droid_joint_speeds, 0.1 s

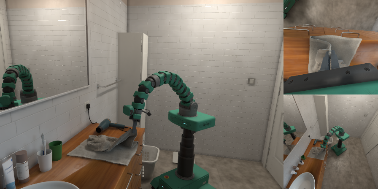R joints -2 18 -8 12 11 21 40, 732 162 310, 20 5 -98, 44 89 14, 5. Torso joints 277. Camera 1345 1153 799, -55 -81 -20, -83 55 3

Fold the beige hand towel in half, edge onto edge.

[0.00, -0.15, 0.07, 0.14, 0.04, 0.00, -0.31, 1.00, 0.000]
